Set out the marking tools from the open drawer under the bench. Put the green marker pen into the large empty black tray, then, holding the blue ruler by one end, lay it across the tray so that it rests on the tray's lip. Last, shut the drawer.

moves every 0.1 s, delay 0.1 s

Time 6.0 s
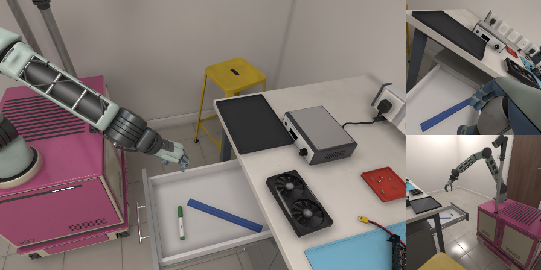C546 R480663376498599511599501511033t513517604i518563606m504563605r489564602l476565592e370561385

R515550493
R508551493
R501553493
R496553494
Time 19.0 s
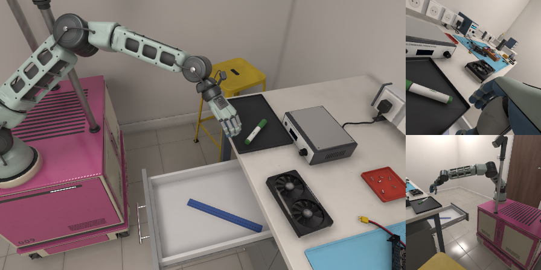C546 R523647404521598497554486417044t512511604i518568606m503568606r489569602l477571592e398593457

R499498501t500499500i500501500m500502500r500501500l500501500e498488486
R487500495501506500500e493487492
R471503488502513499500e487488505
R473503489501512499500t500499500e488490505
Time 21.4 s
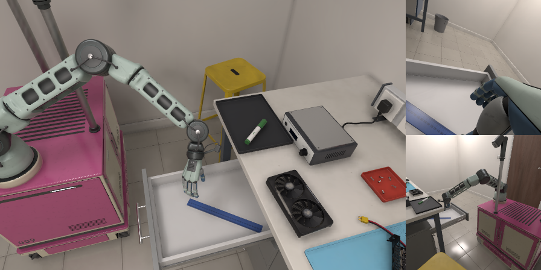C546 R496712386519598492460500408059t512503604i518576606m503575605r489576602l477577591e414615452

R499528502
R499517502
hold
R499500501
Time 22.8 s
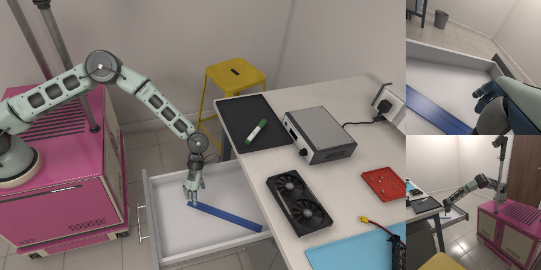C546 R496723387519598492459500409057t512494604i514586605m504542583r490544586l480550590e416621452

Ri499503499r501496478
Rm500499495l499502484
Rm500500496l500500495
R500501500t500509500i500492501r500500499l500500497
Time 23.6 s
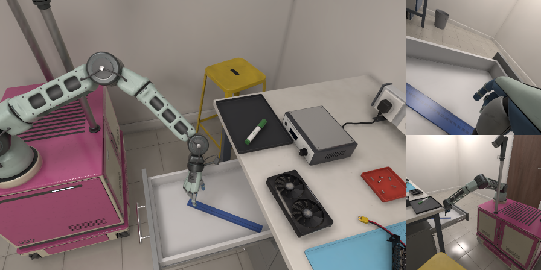C546 R497726386519598492460500408038t513505598i513576600m505537562r492534556l482533550e417623452

R500511499t500505501i501493498m500500498r500500498l501500498
R500510499t500501498i500499497m500499500r500501500l501500500
R500510499t500502498i501495496m500500499r500500499l501500500
R500511499t500506497i500494497m500500498r500500498l500500498
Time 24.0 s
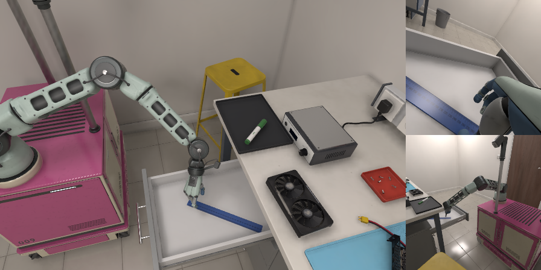C546 R497732386519598492460500408029t513511594i513568595m505536562r492534555l482533549e419627451

R499511499t500497499i500500498m500500501r500500501l500500501
R499510500t500498499i500502500m500500501r500500501l500500501
R499511500t500497498i500504498m500500502
R499511500
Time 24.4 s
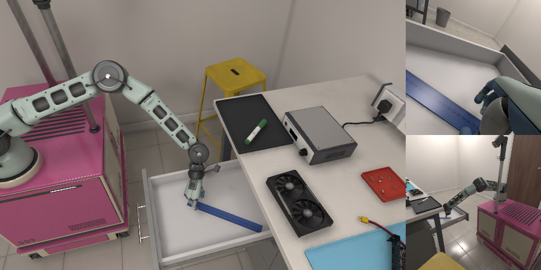C546 R497737386519598492460500408029t513510592i513568593m505536562r492534555l482533550e420631451

R499511500
R500510501
R500510501
R499507500
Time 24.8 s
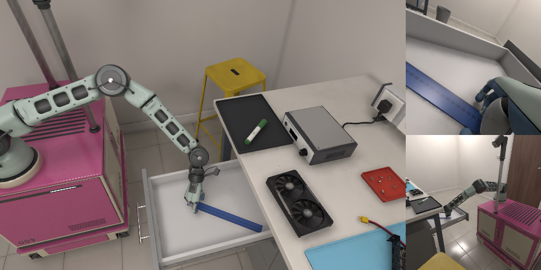C546 R497742386519598492460500408030t513510591i513569591m505536562r492534555l482533550e421635451

hold
R499504500
hold
Ri499500500
R499503500
R499501500t499499500i499499500
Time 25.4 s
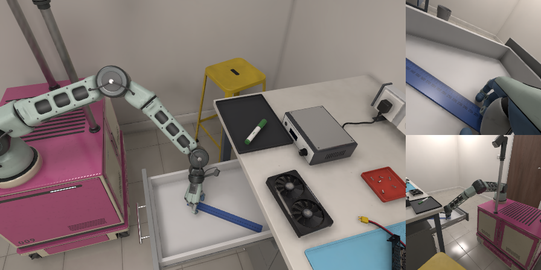C546 R497742386519598492460501408029t513510591i513569591m505536562r492534555l482533550e421634451

Rt500506500i500495500
R499500500
Rt501505500i501495500
R499499500t501503500i501495500
Rt500502500i500495500
Rt500502500i500495500
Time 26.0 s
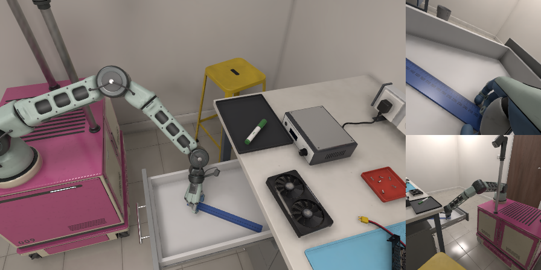C546 R497742385519598492460500408021t514515591i514562591m505536562r492534555l482533550e421634451

Rt500502500i501495500
Rt500503500i500495500
Rt500500499i500498499
Rt500503499i501497498m500500498r500500498l500500498
R500500500m500500497
Rt500506499i501494499r500500497
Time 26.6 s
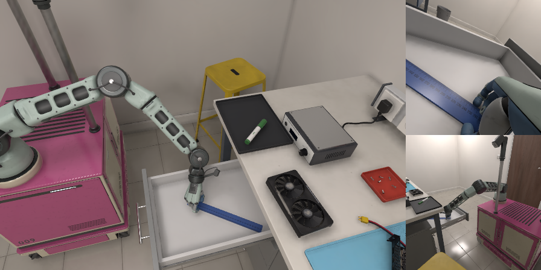C546 R497742386519598492460500408018t514517591i514559591m505536561r492534555l482533549e421635451

Ri501493498m500500497l500500498
Ri501492498m500500497r500500498
R499500500t500507498i501491497r500500498l501500498
hold
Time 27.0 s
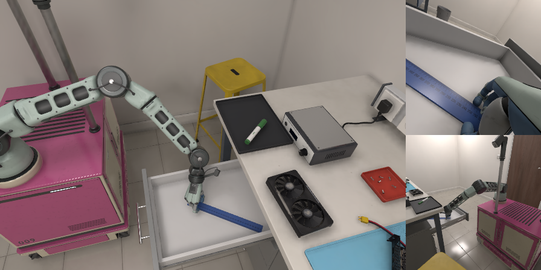C546 R497742385519598492460500408018t514517591i514559592m505537557r492534552l482533547e421634451

Rt500508497i501490496m500500497r500500498l501501498
hold
Rr500500498l500500498
R499499500e501497496
Rm500501498r500501498l500500498e502492489
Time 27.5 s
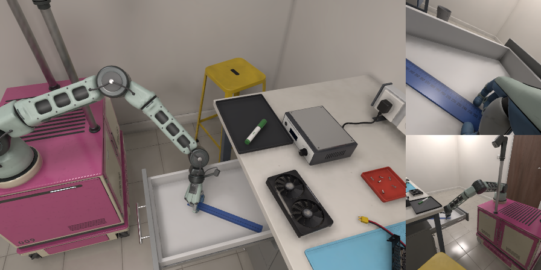C546 R497742385519598492460500408018t514517591i514559592m505537554r492534549l482534545e421634450

Rt500507498i501491497e503489484
Rt500504498i501494498l500501499e503488481
R500497500t500505498i501492498r500501499e502488483
R499491500499500499500i501493498l500501500e499489492
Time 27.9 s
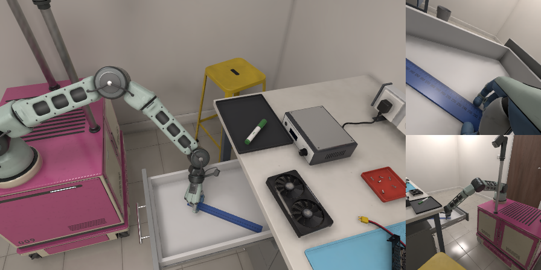C546 R497742385519598492460500408018t514517591i514559592m505538553r492534548l482534543e422629443

R499483501499500498500t500503498i501494498r499501500
R498475501499500497500m500500501
R494468502499500497500t500503499l500500501
R488462506499500498500m500500502r500500501
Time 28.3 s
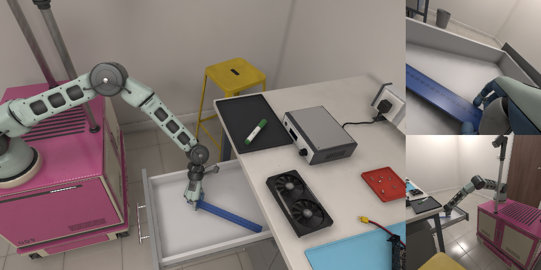C546 R496734386522597491460500408018t514518591i514559592m505538553r491535548l482535543e419621445

R480460509499500499500
R471461513
R465462515500500501500
R463463516501500502500t499504498i501493497
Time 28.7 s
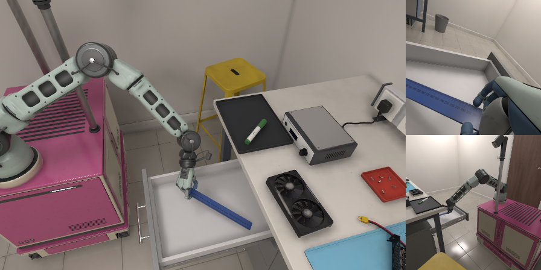C546 R486718390523597490461500408018t514517591i514559592m505538555r491535548l482535544e408603451

R464463517501500502500t499505498i501492497m500500499r500501499
R465460516500500502500t499506498i501491497l500500499e467458503
R467459515500500502500t500507497i502490496m500500498e467455489
R470456514501500502500t500508497r500500499e466454480
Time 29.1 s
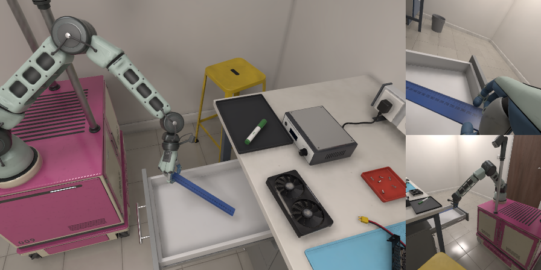C546 R471702397521597491461500408018t514517591i514559592m505538554r491536548l481535543e394585452

R472453514501499501500e464456478
R475452513500496499500e459460485
R477452511498494496500e455464492
R480449511498493494500t500506497i501491496e451467496
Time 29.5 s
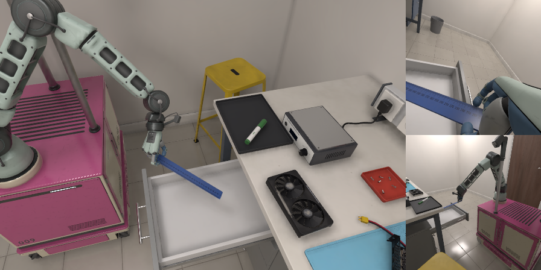C546 R459682403522597492465501406018t514517591i514559592m505538553r491536547l481535543e376567445

R483448510499493494500i501492497e452470493
R486447509498493494500
R489448508498493494500
R493446509498492494500t499505498
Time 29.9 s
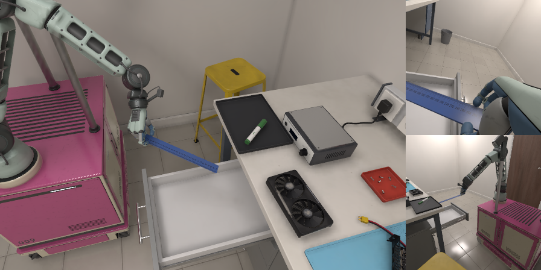C546 R453659408531595493475501403018t514518591i514559592m505538553r491536547l481535543e355554440

R499446510498492494500
R508450512498493494500
R519456514499493494500t500507497i502491496
R532471516500492495500t500508497i502490495
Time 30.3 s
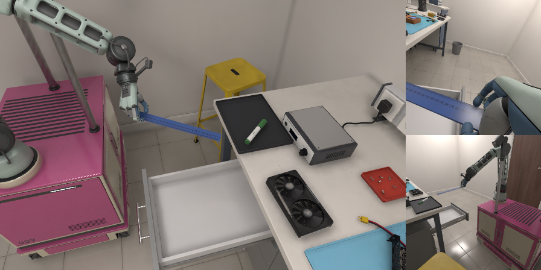C546 R455637412540591495487500401018t514518591i514559592m505538553r491536547l481535543e344549433

R542485517500491495500i502489495
R548498516500491495500
R550508515500491495500
R549515513500491494500e534519520
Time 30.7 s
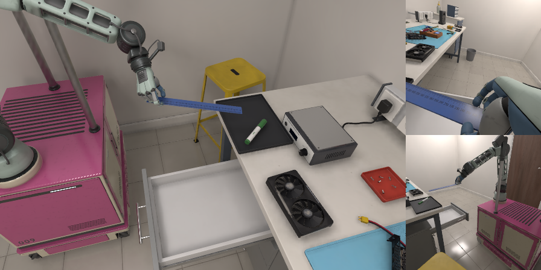C546 R474632419547588500500501400018t514518591i515559592m505538553r491536547l481535543e355554439

R549518512501490494500e534520519
R548519512501490494500e534521515
R547519511501491494500e535522508
R546519512500491495500e535522505
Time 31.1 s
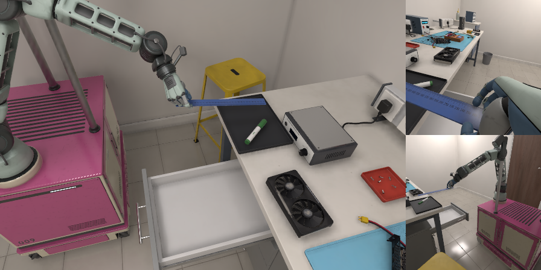C546 R496640424553584508514501401018t514518591i515559592m505538553r491536547l481535543e371563445

R542520510500492495500e533522502
R534521509501494496500e529521502
R524520506e523518503
R515517504500499499500i501490496
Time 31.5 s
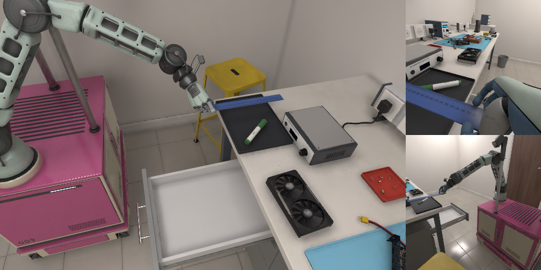C546 R513649428556581514524500403018t514518591i515559592m505538553r491536547l481535543e383573446

R509513503t500505498i501492497
R503505501
R500501500500500499500
hold
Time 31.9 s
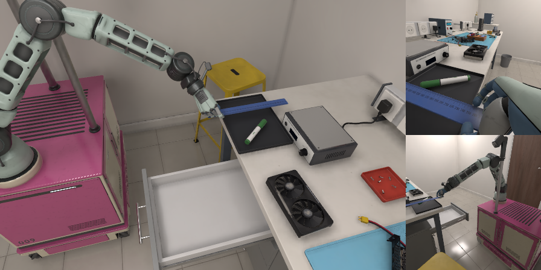C546 R517654429557581514524500403018t514518591i515559592m505538553r491536547l481535543e386576447

hold
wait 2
R498498501
hold
R499499501
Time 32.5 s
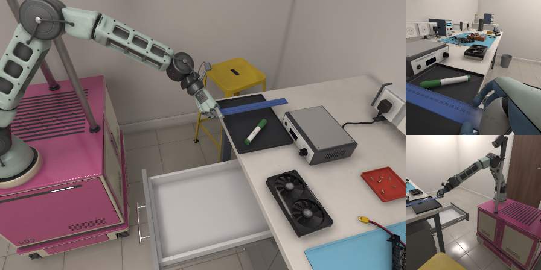C546 R517654429557581514525500403018t514518591i515559592m505538553r491536547l481535543e386575447

hold
hold
hold
R499500500500500501500
R499502500500500502500
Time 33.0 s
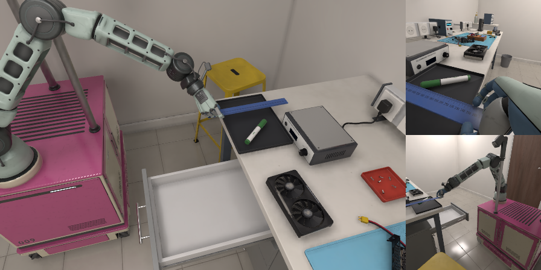C546 R517654429557581514525500403018t514518591i515559592m505538553r491536547l481535543e386576447

R499503500500500502500
R499503501499500502500
R500503501499500502500
R500503501500500502500
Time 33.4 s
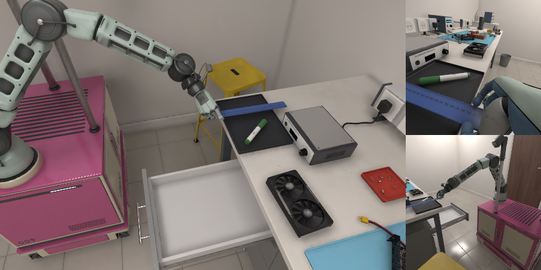C546 R517656429554583514525500403018t514518591i515559592m505538553r491536547l481535543e388577447

R499503500500500502500
R499503500499500502500
R499504500499500502500
R499504500499500502500
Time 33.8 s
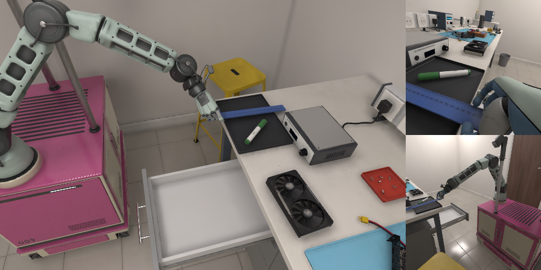C546 R517658429551585513525500403018t514518591i515559592m505538553r491536547l481535543e389578446

R499504500500500502500
R499504501500500503500t500503498i500494497
R499504501m500500501r500500501l501500501
R500504501
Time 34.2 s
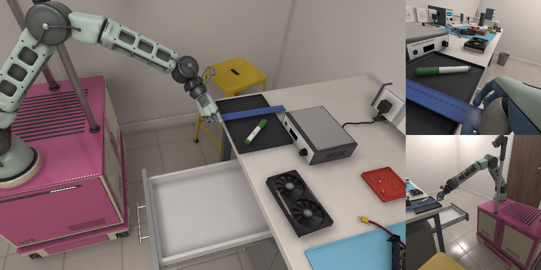C546 R517661429548587513525501403018t514518591i514559592m505538553r491536547l481535543e391579445

R499504500i501494498m500500502
R499499500
hold
hold
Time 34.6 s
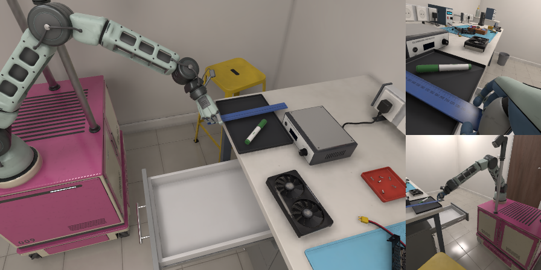C546 R517661429548587513525501403018t515518591i514559592m505538555r492536548l482535544e391579446

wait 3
Rt499503499
Rt499501499i500497499
Rt500499500i500501500
Rt500498500i500502500
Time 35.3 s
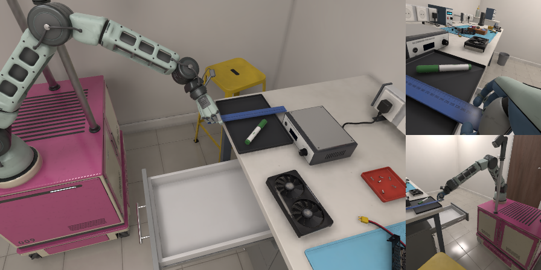C546 R517662429548587513525501403019t514517591i514560592m505538555r492536548l482535544e391579446

Rt500497500i500503500
Rt499495500i499507500m500500502r500500501l500500501
Rm500499504l500499503
Rm500499506r500497503
R499498500r500499503l500500503
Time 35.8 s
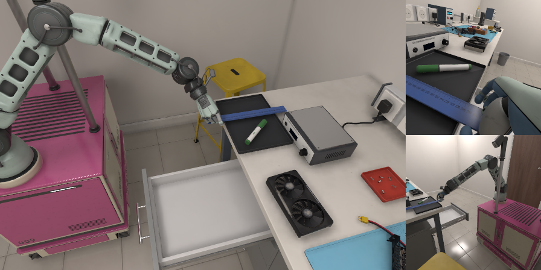C546 R517662429548587513525501403027t513512591i513566592m505537558r492535550l482534546e391579445

R497491499m500500504l500500502
R494482498t500501500r500500502
R490479491499499500500l500500501
R486483482499497501500i500499500r500499503l501499502
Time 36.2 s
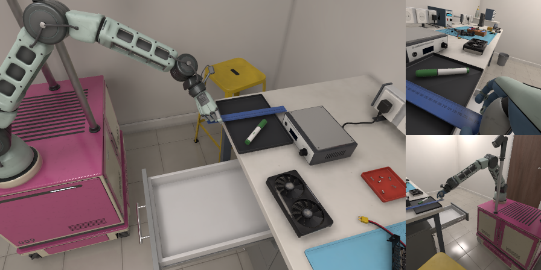C546 R515656428548587512525500403026t513512591i513566592m505537562r492534553l482534548e388575444

R483496473499495503500t500502499i501497499
R480510464498492504500t500505499i501495499m500500498r500500501l501499500
R477521460498490505500t500502499i500498499m499500500r500500501l500500501
R474524460497490505500t500504499i500496499m500500499r500500499l500500499
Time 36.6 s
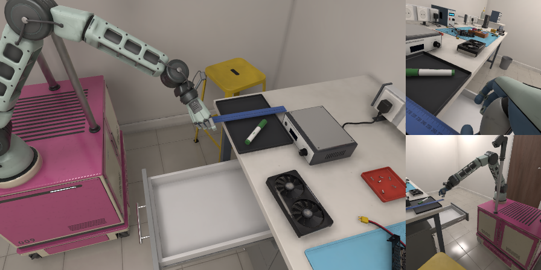C546 R506660413541590515536500407021t513516590i514563591m505537561r492534555l482533549e384569435

R470525463497490505500t500498500i500500501m500500501r500500501l500500501
R467525464497489506500t500501500i500497500m501500500r500501500l500500499
R464525466497488507500t500501501i500500501m500500501r500500501l500500501
R463524470498487507500t500501500i500498499
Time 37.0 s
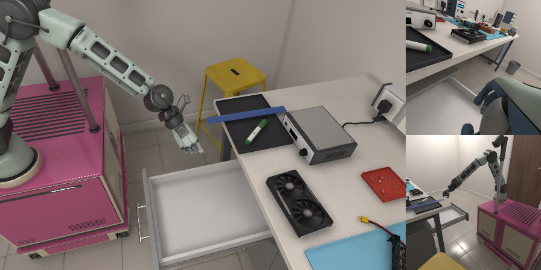C546 R492671398530594517551499414019t513516590i514561591m505537562r492534555l482533549e381566428

R460525472498486508500t501504499i501495499m500500498r500500498l500500499
R459524474497486508500t500501500i500499500m500500501r500500501l501500500
R459523477497486508500t500504500i500497500m500500499r500500499l500500499
R457523479497486508500t500500501i500500501m500500501r500500501l500500501
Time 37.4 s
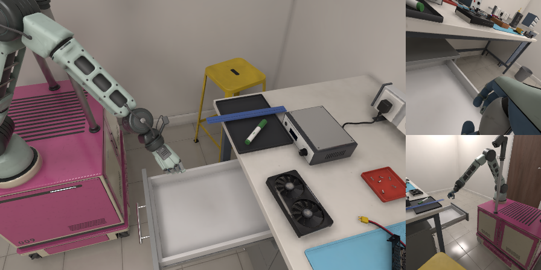C546 R473683386515597519568504427016t514519590i514558591m505536562r492534555l482533549e378563419

R456523479497486508500t500503500i500497500m500500499r500500499l500500499
R456524480498486508500i500499501m500500501r500500501l500500501
R455524480498486508500i500498500e501500488
R455524480497486508500t501504499i501496499m500500499r500500499l500500499e504502495
